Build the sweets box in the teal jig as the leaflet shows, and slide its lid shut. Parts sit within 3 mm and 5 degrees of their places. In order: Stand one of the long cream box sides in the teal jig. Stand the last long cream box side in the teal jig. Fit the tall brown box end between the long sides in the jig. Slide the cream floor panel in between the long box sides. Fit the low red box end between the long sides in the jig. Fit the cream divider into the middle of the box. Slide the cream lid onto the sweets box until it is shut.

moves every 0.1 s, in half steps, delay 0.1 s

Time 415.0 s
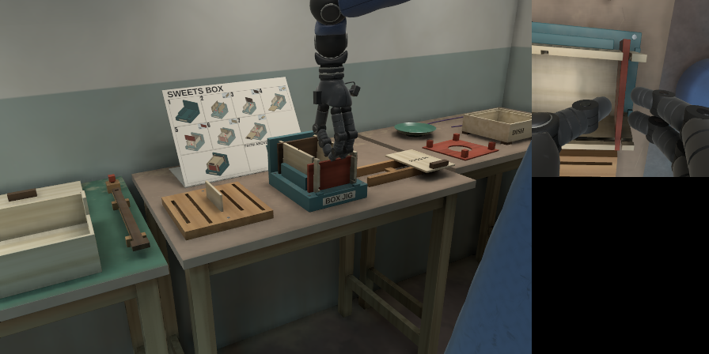C522 R538584508503600495546494412020t500479676i515521678m485520678e629470459

R436466490503462500500
R412486487502450501500
R397504484500442500500
R390510484502436501500e390496488
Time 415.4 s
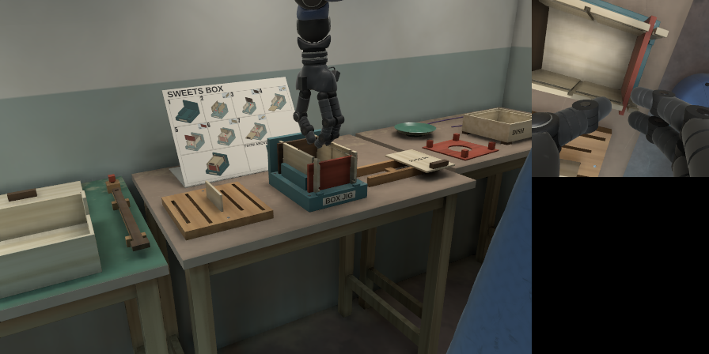C522 R525577506504600497567495426020t500479676i515521678m485520678e617464456

R389512482502434501500
R390510481502436501500e396516490
R389512482502436501500e399532495
R390514484502436501500
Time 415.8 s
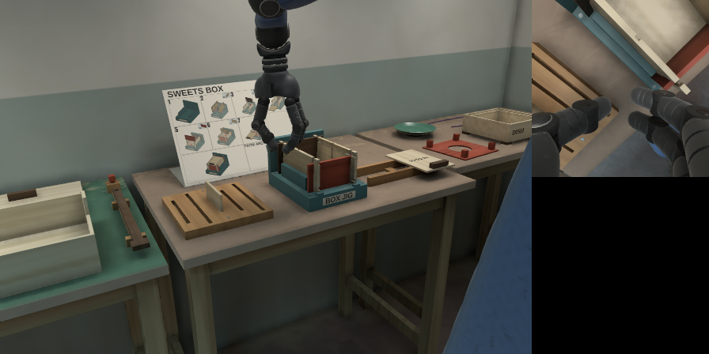C522 R502580503505600498593495464020t500479676i515521678m485520678e594464453

R389514482502434501500e393530483
R389512482500434500500e393538480
R396516483500438500500
R405524484500444500500e403544476
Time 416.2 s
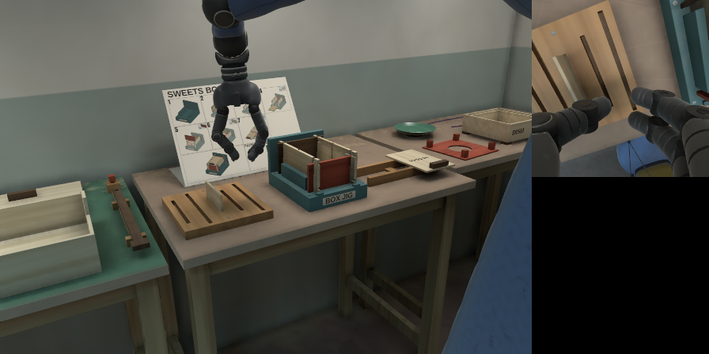C522 R479583500505600500599495511020t500479676i515521678m485520678e572469449

R427536488502458501500e429554492
R452552492502472501500
R478558496502484501500
R491558496
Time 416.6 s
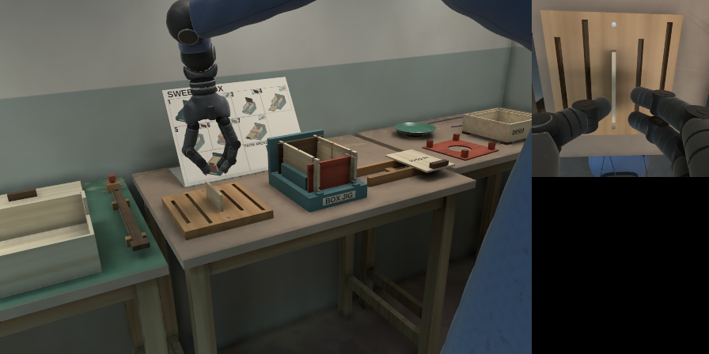C522 R464590498506600501591494540020t500479676i515521678m485520678e556478445

R498550496
R500540497e496544519
R500528497e499542519
R500522497e498538516
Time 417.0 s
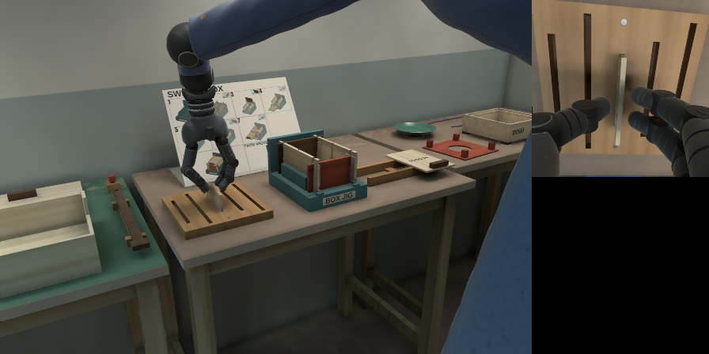C522 R462602498505600502589494545020t500479676i515521678m485520678e555484448

hold
R500500497
hold
hold
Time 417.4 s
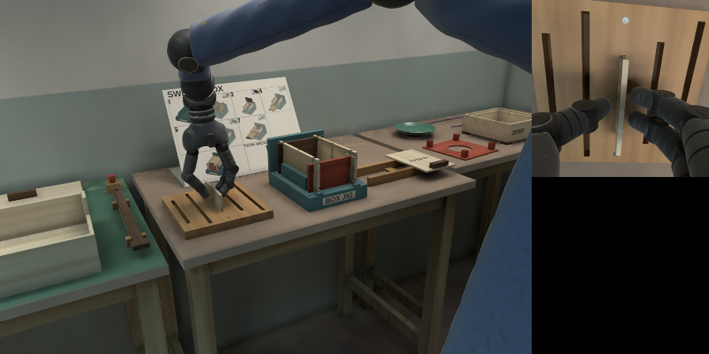C522 R462605498505600502589495545020t500479676i515521678m485520678e556488450

Rt500503500i500497500m500496500
Ri500496500m500495500
Rt500503500
Rt500503500i500496500m500495500
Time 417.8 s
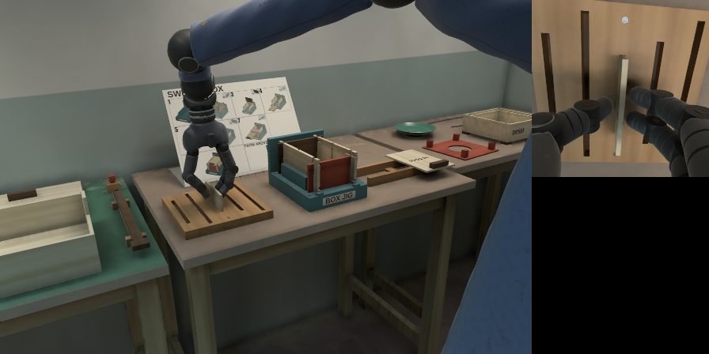C522 R462605498505600502589495544016t500480676i515519678m485518678e556488450

Rt500503500i500496500m500495500
Rt500503500i500496500m500495500
Rt500503501i500496500m500495500
Rt500503501i500496500m500495500
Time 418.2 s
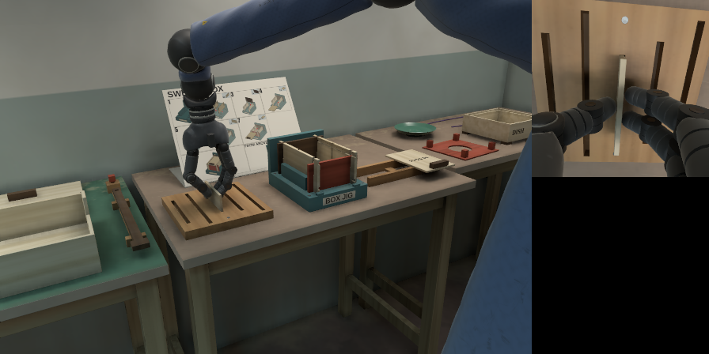C522 R462605498505600502589495544006t500484676i515514678m485512678e556488450

Rt500499500i500496500m500499500
Ri500496501
Ri500495500m500501499
Rt500507498i500498499m500495498
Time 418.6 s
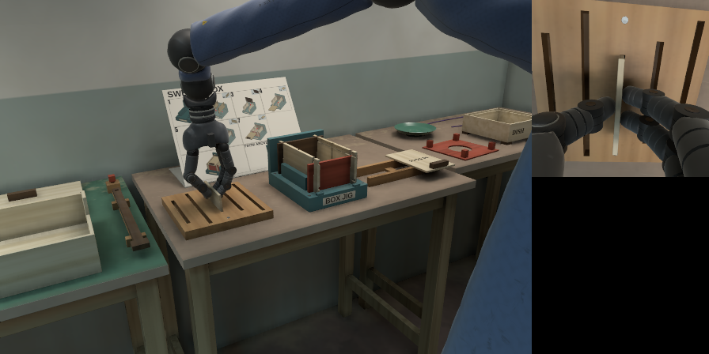C522 R462605498505600502589495544005t500483677i515510679m485511678e556488450

Rt500518493i500491495m500487495
Rt500526487i500484491m500480491
R500496497t500526487i500481490m500479490
R500488497
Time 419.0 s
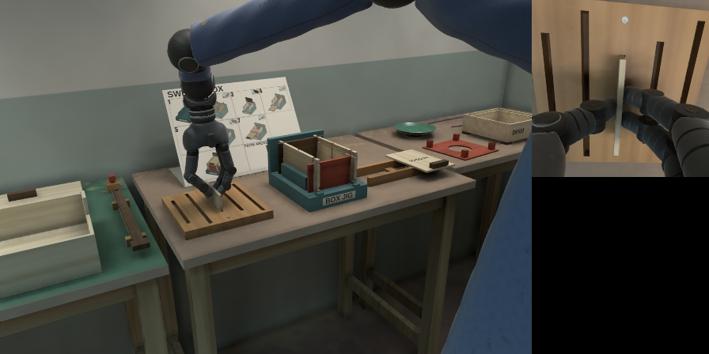C522 R462605498505600502589495544000t500487676i515510678m485509678e556488450

R500476497t500524488
R500458497
R500446497
R500442497
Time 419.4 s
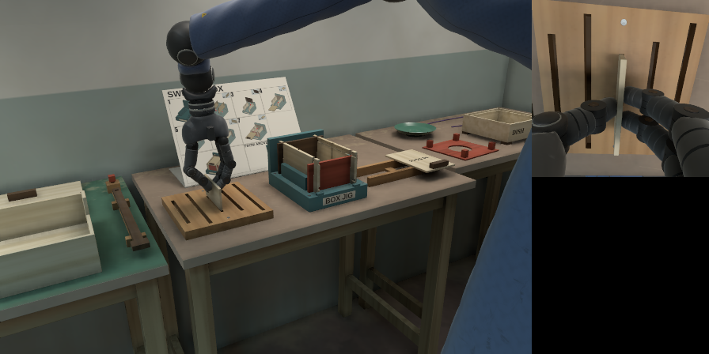C522 R462600498505600502589495544000t500487676i515509678m485509678e556486449

R500450497
R500470497
hold
R500498497
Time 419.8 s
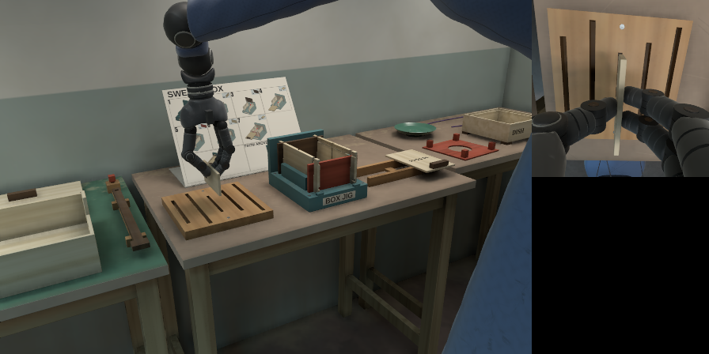C522 R462592498505600502589495544000t500487676i515509678m485509678e556481447

hold
hold
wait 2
R498498496
hold
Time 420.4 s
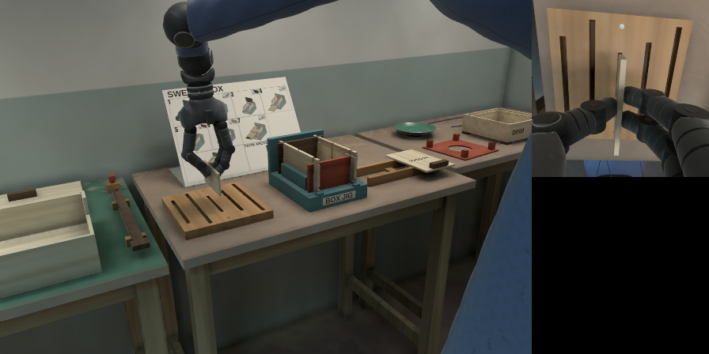C522 R462592498505600502589495544000t500487676i515509678m485509678e556481447

hold
hold
R500470497
R501442498
R510422500500506500500t500523488i500481490m500478489
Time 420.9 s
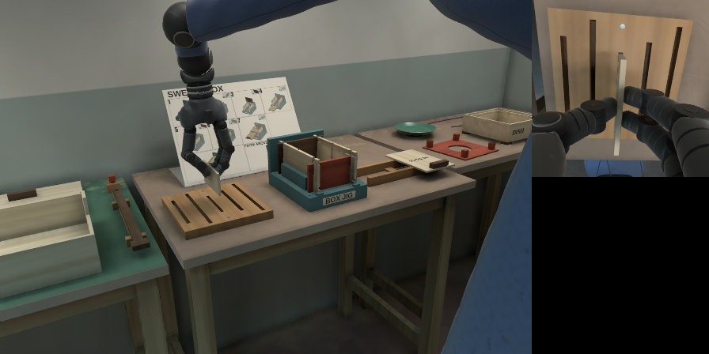C522 R462590498505600502589495544000t500487676i515509678m485509678e556480446

R520422503500514500500
R544434515500528500500
R564452525500542500500e548480513
R585472533499556502500e568480523
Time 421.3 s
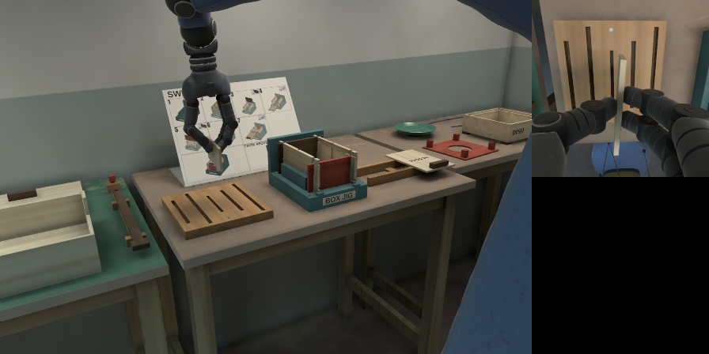C522 R466575499505600502594495535000t500487676i515509677m485509678e560472444

R595484536500564503500
R601490538502566501500
R601490538500568500500e580496527
R603490539498570499500e577494520
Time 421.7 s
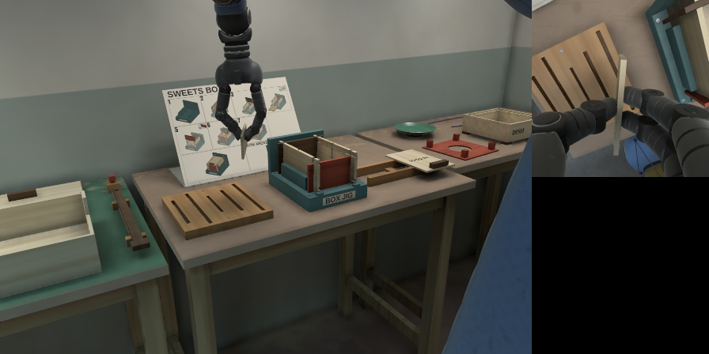C522 R485571507503600501600497492000t500487676i515509677m485509678e579469451

R603486536498570499500e579500521
R601488538500568500500e573498516
R600490536500566500500e568498513
R595492536498564499500e565508516
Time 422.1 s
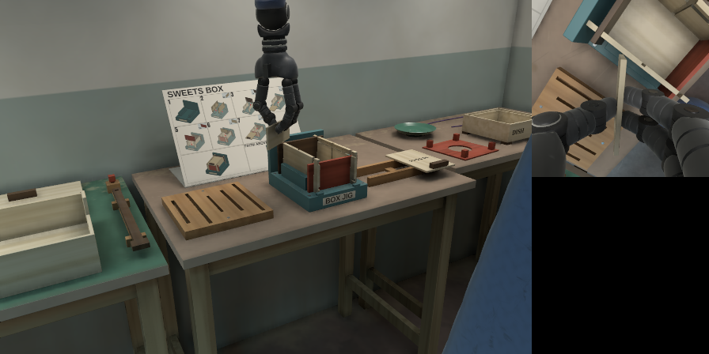C522 R507569516502600499583497444000t500487676i515509677m485509678e597466455

R589494534498560499500
R573502526498548499500
R550512517498534499500e528514509
R527516507500520497500e506504502
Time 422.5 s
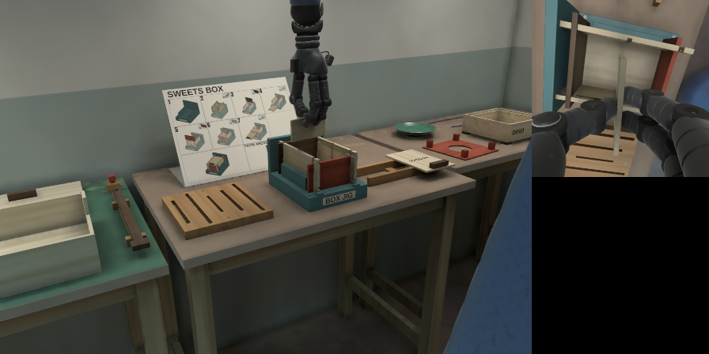C522 R526569524501600497553497415000t500487676i515509677m485509678e612468458

R510514500e496500499
R501508498501502498500t500522489e493504502
Re493506502
hold
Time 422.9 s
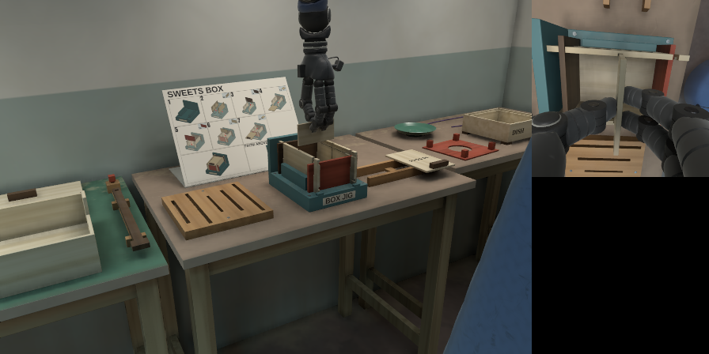C522 R529572525502600497545496411000t500487676i515509677m485509678e614467458

hold
hold
hold
R498496496
R497496498
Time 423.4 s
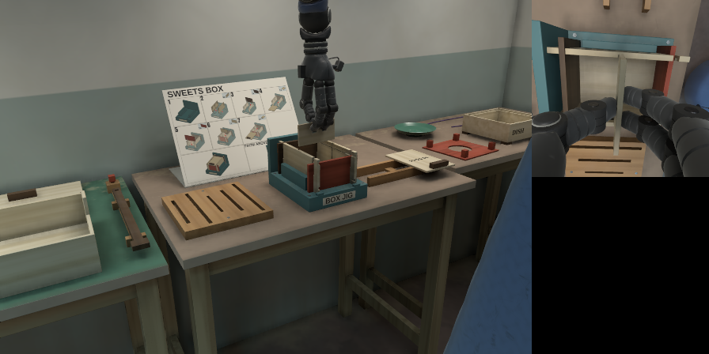C522 R530573525502600497545496411000t500487676i515509677m485509678e614467458

hold
hold
hold
R501502496500500503500
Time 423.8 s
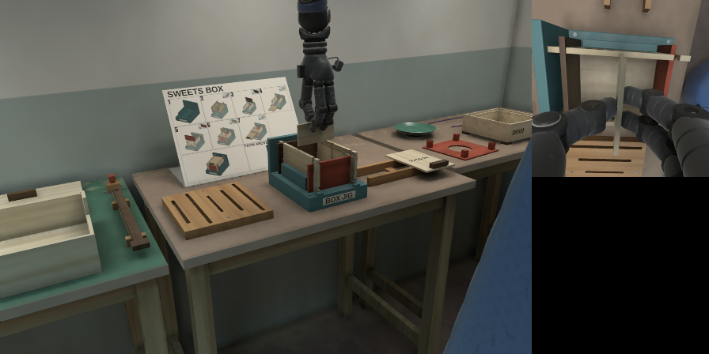C522 R529573525502600497545496411000t500487676i515509677m485509678e613467458

R501506496499500504500
R501510496m500477488
R501512496
R499512494
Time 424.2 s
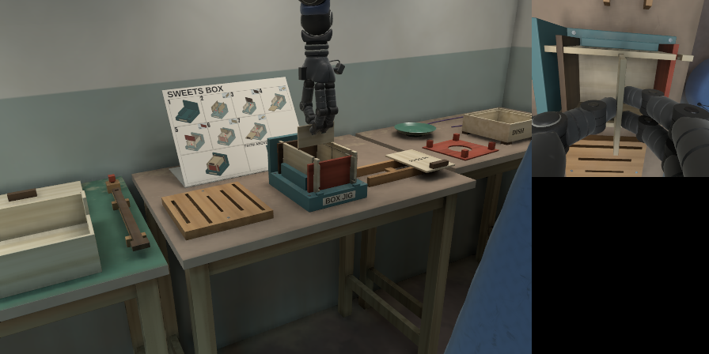C522 R529574525500600496545497411000t500487676i515509677m485509678e615468459

R500508497
R500504497
hold
hold
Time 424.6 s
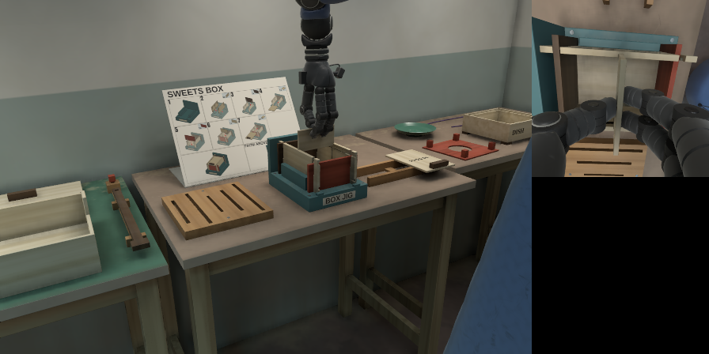C522 R530577525500600496545497411000t500487676i515509677m485509678e616470460

hold
R500508497
R500520497
R500532497
R497534498
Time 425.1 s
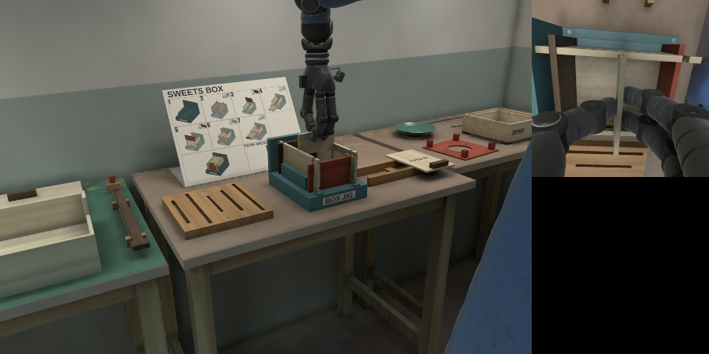C522 R530579525500600496545497411000t500487676i515509677m485509678e616471460

R497536498499500502500
R500534497
R501534496
R501532496
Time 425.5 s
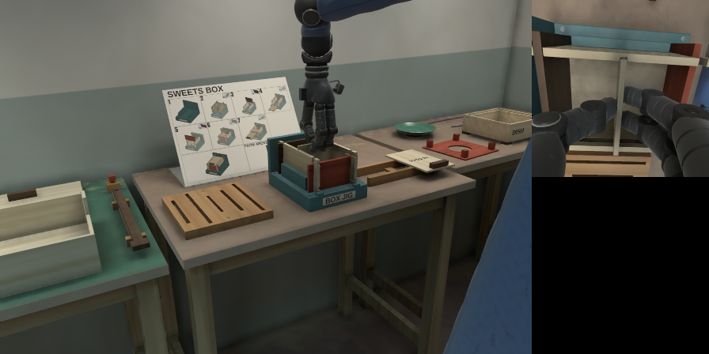C522 R529587525500600495545496411000t500487676i515509677m485509678e617476463

R500526497
R498518499
R500508497t500521490
hold
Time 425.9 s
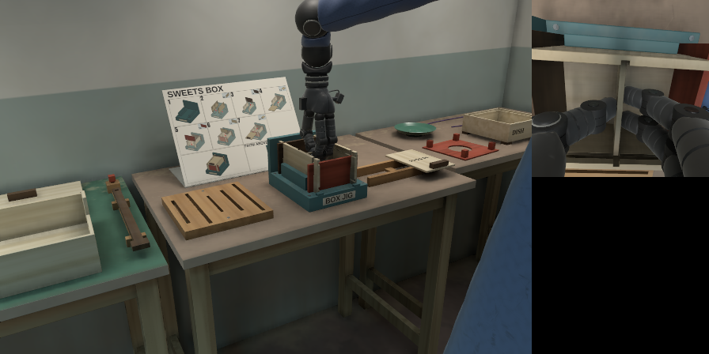C522 R529594525499600495545496411000t500487676i515509677m485509677e617479464

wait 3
Rt500516493i500485493m500482491
Rt500506498i500495498m500494497
Rt500499500i500501500m500501500
Rt500498500i500502500m500502500
Rt500497500i500503500m500503500
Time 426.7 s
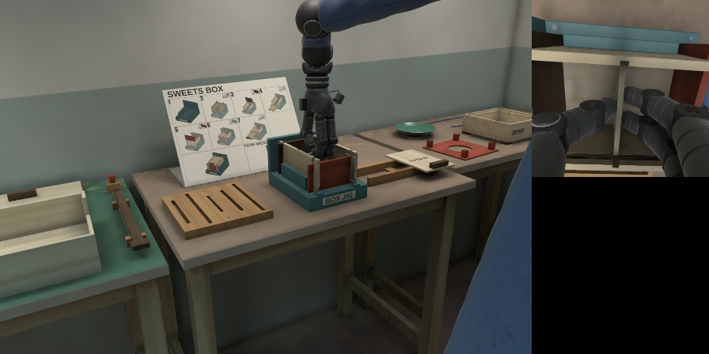C522 R529593525499600496545496411003t500485676i515511678m485510678e617479465

Rt500496500i500504500m500504500
Rt500491500i500510500m500511500
Rt500494500m500509500
hold
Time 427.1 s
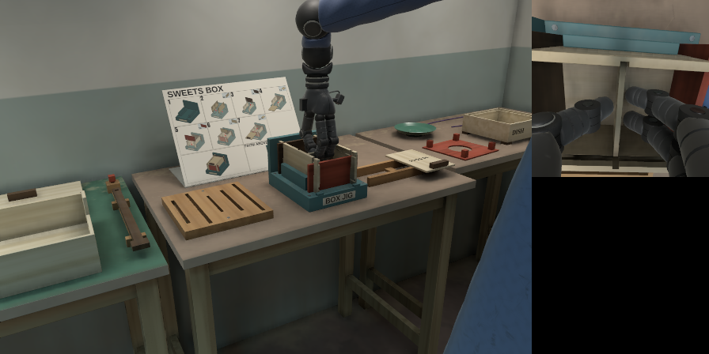C522 R530594525499600495545496411016t500479676i515517678m485517678e617479465

hold
R500494497
R500478497e485492497
R498460496
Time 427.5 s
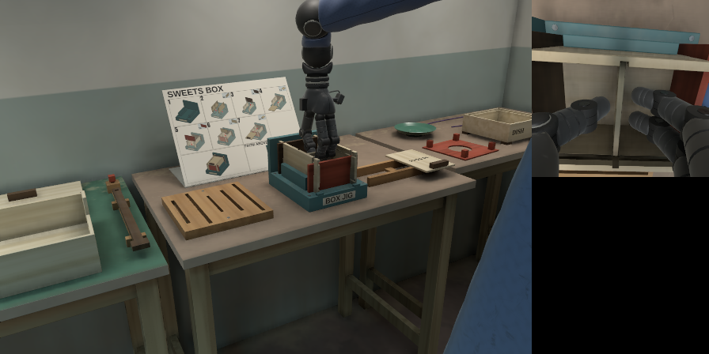C522 R530593525499600495545496411022t500477676i515521678m485521678e618479465

R498442496
R500436497
R500440497
R500452497
